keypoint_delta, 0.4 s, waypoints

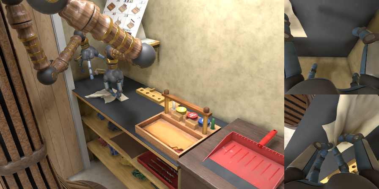R -208 675 1348, -3 100 3, 80 0 59, 0, tips 0 -6 177, 42 0 179, 0 13 181, -33 0 179. L -380 605 1653, 19 95 24, -98 19 3, 179, tips 0 98 179, 145 0 158, 0 -100 180, -146 0 157. Base. Camera 1531, -2 46 89, 100 5 0

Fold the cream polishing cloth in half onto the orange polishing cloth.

R500500500499500501499500501t500502499i500500500m500492496r500500500 L506502491519496484474507504t500491500i500500500m500517500r500500500 B500500500
